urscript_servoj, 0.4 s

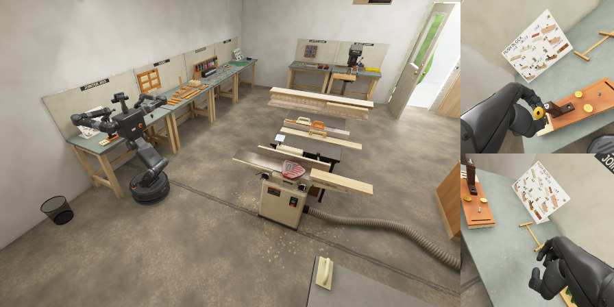R joints 69 104 -62 116 109 -59 -18, 342 -433 1065, 0 1 -100, 88 48 0, 6, tips 18 32 106, 18 62 108, 6 43 74, -10 40 66, -22 39 59. L joints 109 28 -86 137 75 -99 107, 325 49 1091, -1 0 -100, -100 0 1, 19, tips 16 -29 124, 24 -62 125, 7 -64 125, -10 -43 56, -22 -41 51. Torso joints 323. Base. Camera -1992 1375 2289, 37 -72 -59, -89 -45 -1
servoj([1.2125, 1.8238, -1.0747, 2.0260, 1.9032, -1.0248, -0.3111]) # right
rq_move(239) # right
set_thumb([0.018, 0.032, 0.106]) # right
set_index([0.018, 0.062, 0.108]) # right
set_middle([0.006, 0.043, 0.074]) # right
set_ring([-0.010, 0.040, 0.066]) # right
set_little([-0.022, 0.039, 0.059]) # right
servoj([1.9036, 0.4860, -1.5007, 2.3843, 1.3080, -1.7209, 1.8657]) # left
rq_move(204) # left
set_thumb([0.016, -0.029, 0.124]) # left
set_index([0.024, -0.062, 0.125]) # left
set_middle([0.007, -0.064, 0.125]) # left
set_ring([-0.010, -0.043, 0.056]) # left
set_little([-0.022, -0.041, 0.051]) # left
set_torso([0.323])
set_base([0.000, 0.000, 0.0000])

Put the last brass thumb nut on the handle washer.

servoj([1.2137, 1.8260, -1.0741, 2.0302, 1.9028, -1.0242, -0.3087]) # right
set_thumb([0.018, 0.031, 0.106]) # right
servoj([1.8776, 0.5153, -1.5272, 2.3779, 1.2599, -1.6991, 1.8328]) # left
rq_move(242) # left
set_thumb([0.018, -0.043, 0.120]) # left
set_index([0.023, -0.055, 0.123]) # left
set_middle([0.007, -0.057, 0.123]) # left
set_little([-0.021, -0.041, 0.051]) # left
set_base([0.000, 0.000, -0.0001])
